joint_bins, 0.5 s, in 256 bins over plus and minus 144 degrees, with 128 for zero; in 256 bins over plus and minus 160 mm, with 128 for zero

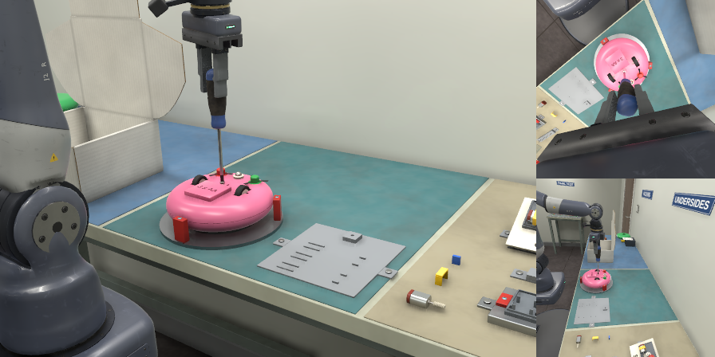R joints 3 9 84 3 87 -167, 421 -6 246, 0 5 -100, 28 96 5, 33. Torso joints 398. Base. Camera -317 -677 464, 74 57 -36, 59 -80 -5

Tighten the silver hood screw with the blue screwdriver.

127 127 129 127 126 167 55 128 128 128 128
